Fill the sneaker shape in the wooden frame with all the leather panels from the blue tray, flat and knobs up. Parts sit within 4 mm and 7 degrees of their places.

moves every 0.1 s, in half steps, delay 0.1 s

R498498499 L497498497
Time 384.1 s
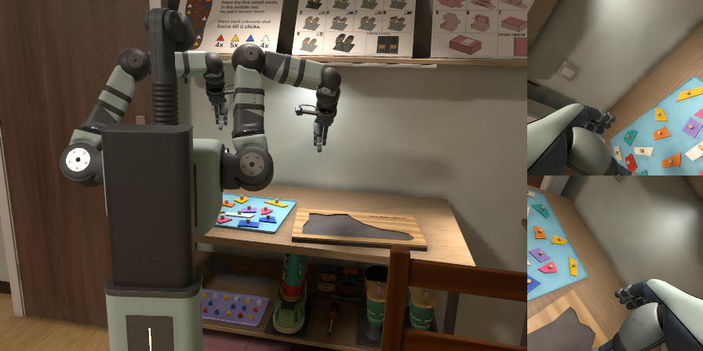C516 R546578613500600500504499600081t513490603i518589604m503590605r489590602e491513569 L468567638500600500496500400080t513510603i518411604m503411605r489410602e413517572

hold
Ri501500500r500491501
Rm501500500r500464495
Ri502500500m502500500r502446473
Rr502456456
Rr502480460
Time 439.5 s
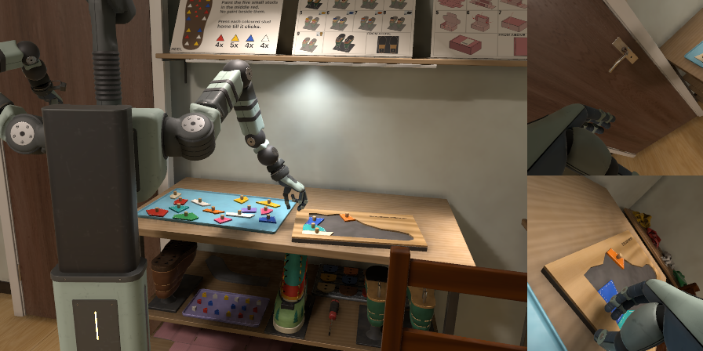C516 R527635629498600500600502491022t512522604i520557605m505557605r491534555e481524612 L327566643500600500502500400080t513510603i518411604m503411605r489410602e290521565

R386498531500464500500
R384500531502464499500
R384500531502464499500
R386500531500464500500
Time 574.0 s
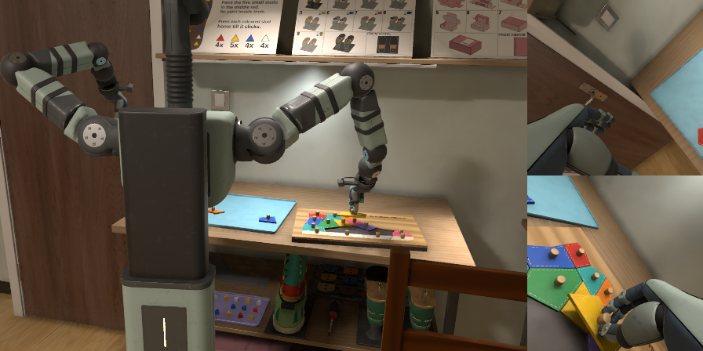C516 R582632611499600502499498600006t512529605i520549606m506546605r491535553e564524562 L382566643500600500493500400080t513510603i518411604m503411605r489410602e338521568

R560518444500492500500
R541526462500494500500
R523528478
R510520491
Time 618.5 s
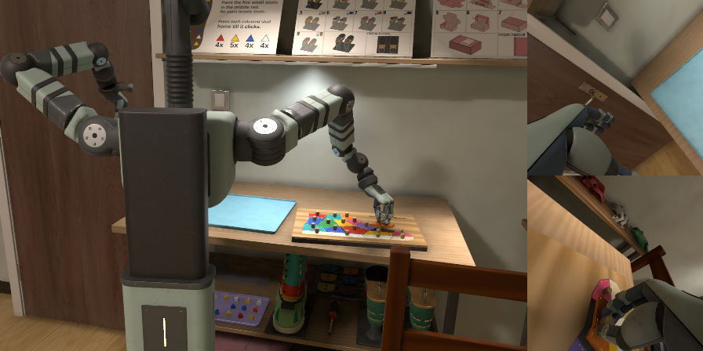C516 R601637604503600498570496428007t512529605i520547606m505549606r491535553e556540589 L382566643500600500493500400080t513510603i518411604m503411605r489410602e338521568

R499506498500500500500
hold
hold
hold
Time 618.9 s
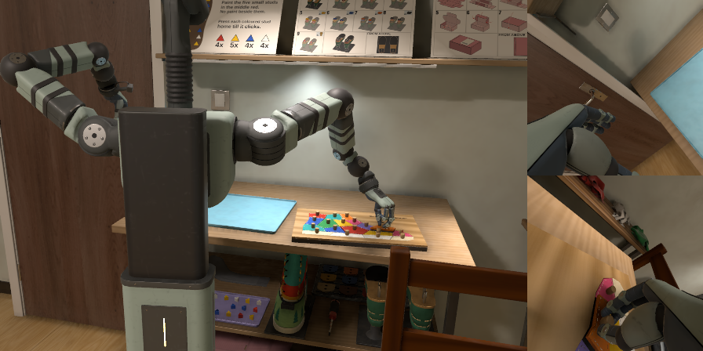C516 R601640604503600498569496428007t512529605i520547606m505549606r491535553e556542590 L382566643500600500493500400080t513510603i518411604m503411605r489410602e338521568

hold
hold
R496496499
hold
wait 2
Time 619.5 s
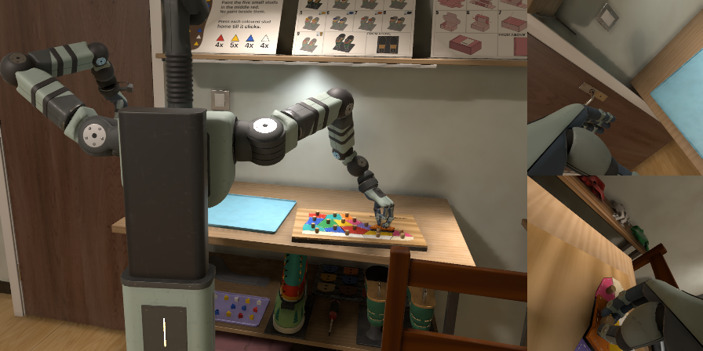C516 R601639604503600498569496428007t512529605i520547606m505549606r491535553e556542590 L382566643500600500493500400080t513510603i518411604m503411605r489410602e338521568

R499500496
R499500496501500498500
R499502496
R499504496
R499506498
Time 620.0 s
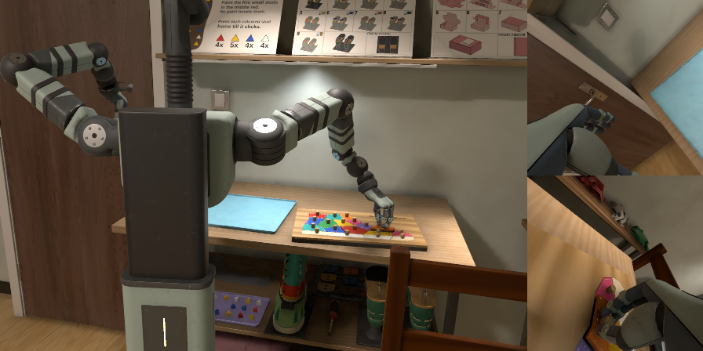C516 R601640604504600498569496428007t512529605i520547606m505549606r491535553e556542590 L382566643500600500493500400080t513510603i518411604m503411605r489410602e338521568

R499506498
R499506498
R499504498
R499502498
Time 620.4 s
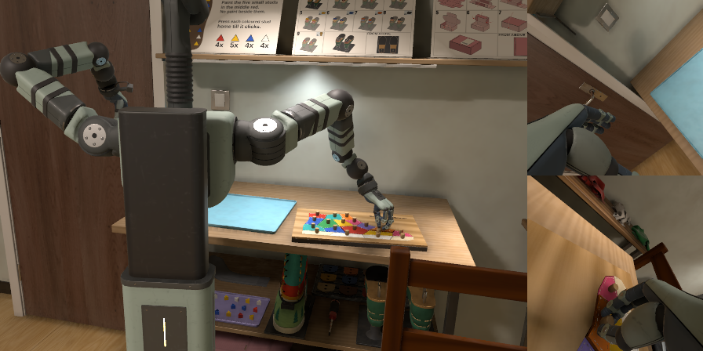C516 R601641603504600498569496428007t512529605i520547606m505549606r491535553e556543590 L382566643500600500493500400080t513510603i518411604m503411605r489410602e338521568

R499502498
hold
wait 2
R498498499
R497498497
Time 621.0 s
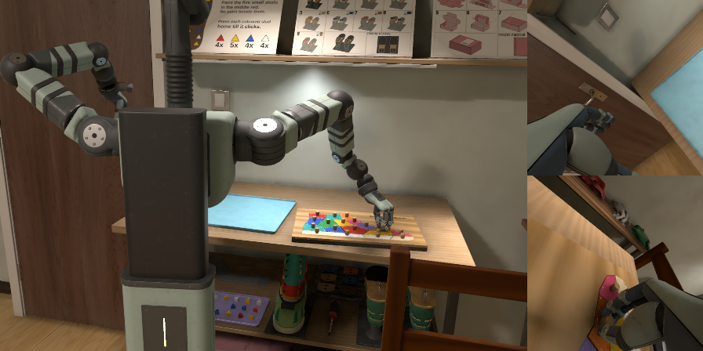C516 R601642603504600498569496428007t512529605i520547606m505549606r491535553e556544591 L382566643500600500493500400080t513510603i518411604m503411605r489410602e338521568

hold
Rt501503499i499498499m500499499
R499500498t500501500i500499500
Rt500499500i500501500m500501500
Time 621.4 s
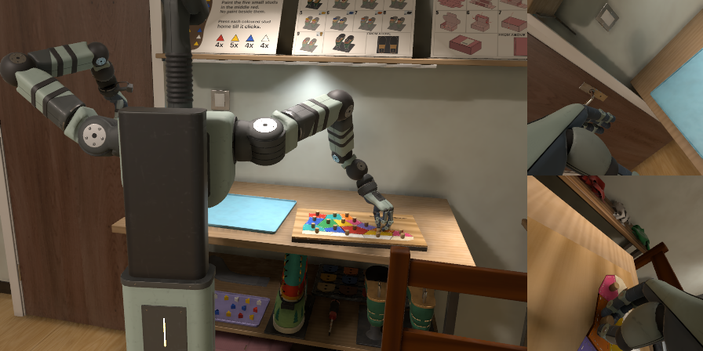C516 R601642603504600498569496428007t512528605i520547606m505549605r491535553e556544590 L382566643500600500493500400080t513510603i518411604m503411605r489410602e338521568

R498500499
Rt500499500i500501500
R499494498t500499500i500501500m500502500
R499484498t500496500i500503500m500504500
R499470496501500502500t500493500i500508500m500507500r500500501
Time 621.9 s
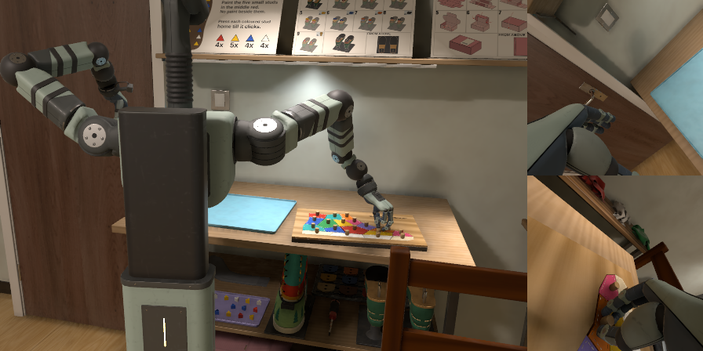C516 R601642603504600498569496428010t512527605i521549606m505550605r491535553e556544590 L382566643500600500493500400080t513510603i518411604m503411605r489410602e338521568

R496456495t501500500i500503500m500501500
R487444491501500502500t501498500i499504500m500502500r500499502
R478436484501500504500t501496500i499505499m500504500
R470434478t500492500i500508499m500508500
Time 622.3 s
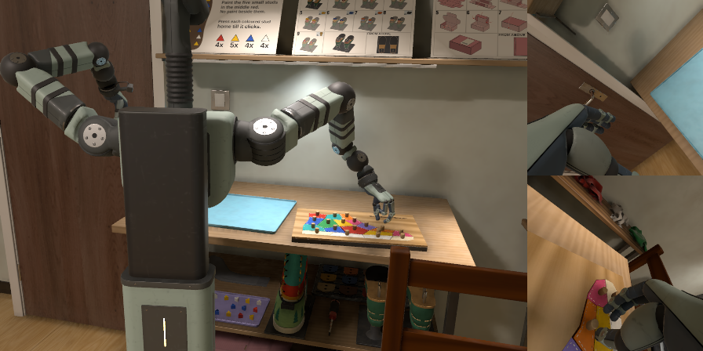C516 R600633603503600499569497428017t512524605i520554606m505554605r491534554e556536587 L382566643500600500493500400080t513510603i518411604m503411605r489410602e338521568

R463436476501500502500t500490500i500510500m500510500
R463442476501500502500t500489500i500511500m500511500e483444472
R466450477t500488500i500511500m500511500e480450477
R474466483t500488500i500511500m500511500e485466484
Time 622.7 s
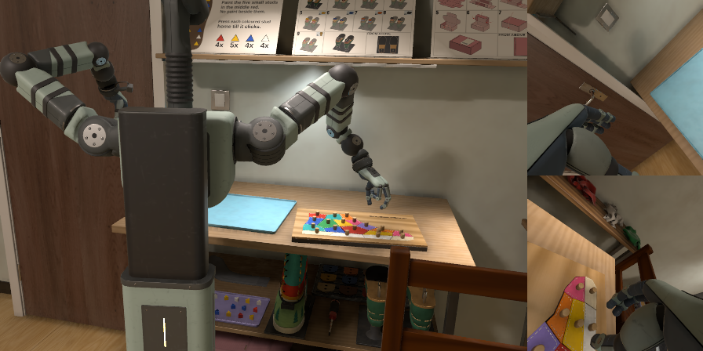C516 R593621599501600500569499428035t513515605i520563605m505563605r491533555e555524579 L382566643500600500493500400080t513510603i518411604m503411605r489410602e338521568

R484480488501500502500t500488500i500511500m500511500e488480493
R494490494t500488500i500511500m500511500
Rt500489499i500508500m500511500
Rt500491498i500508499m500511499
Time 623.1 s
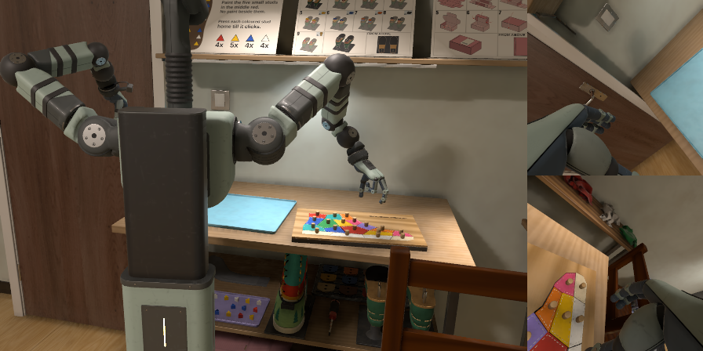C516 R588615596500600500569500428063t513501605i520577606m506577606r491533555e552518576 L381566643500600500493500400080t513510603i518411604m503411605r489410602e338521568

Ri500507499
Rm500504500
hold
hold
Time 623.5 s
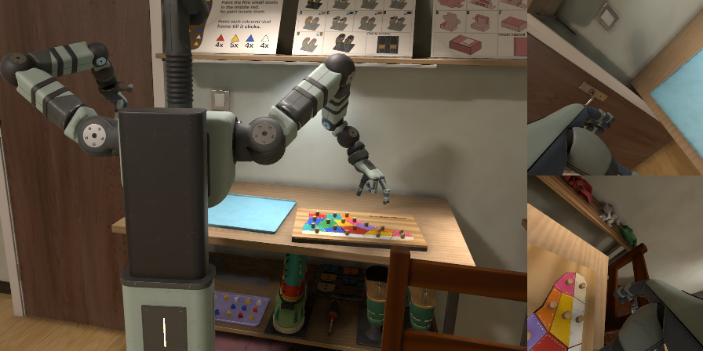C516 R588615596500600500569500428081t512490603i520589604m506589605r491533555e552518576 L382566643500600500493500400080t513510603i518411604m503411605r489410602e338521568

hold
hold
hold
hold
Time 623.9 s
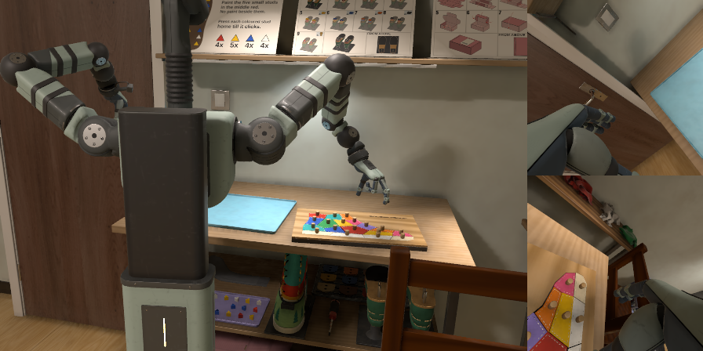C516 R588615596500600500569500428081t512490603i520589604m506589605r491533555e552518576 L382566643500600500493500400080t513510603i518411604m503411605r489410602e338521568

hold
hold
hold
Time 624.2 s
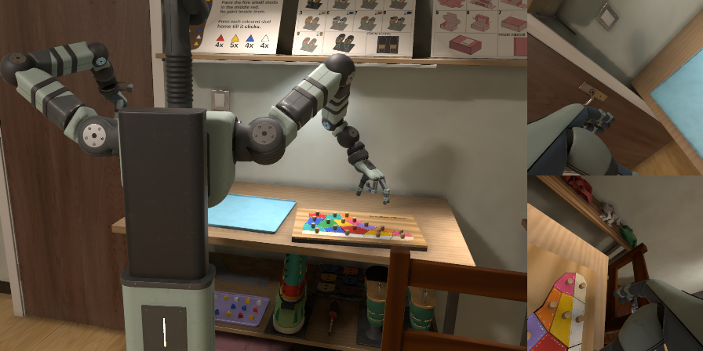C516 R588615596500600500569500428081t512490603i520589604m506589605r491533555e552518576 L382566643500600500493500400080t513510603i518411604m503411605r489410602e338521568

hold
hold
hold
hold
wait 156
done
